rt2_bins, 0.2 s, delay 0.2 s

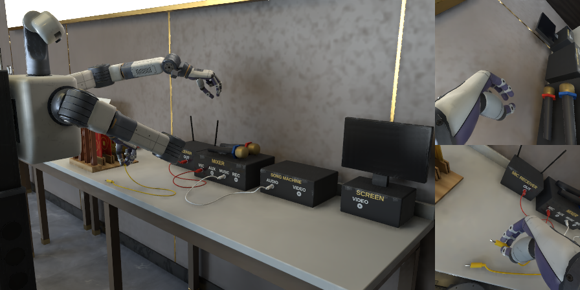R 389 52 887, -8 15 -99, 99 -14 -10, 4, tips 14 38 124, 24 57 126, 7 58 125, -10 43 56, -22 42 50. L 707 -174 1170, 45 -21 -87, -48 76 -44, 12, tips 15 -33 124, 24 -60 126, 6 -60 125, -10 -40 66, -22 -39 60. Base. Camera -483 -1324 1326, 71 67 -22, 69 -72 0

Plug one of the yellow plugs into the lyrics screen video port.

0 128 128 128 128 128 128 255 128 128 128 128 128 128 128 128 128 128 128 128 128 128 128 128 128 128 128 128 128 222 128 128 128 128 128 128 128 128 128 128 128 128 128 128 128 128 110 128
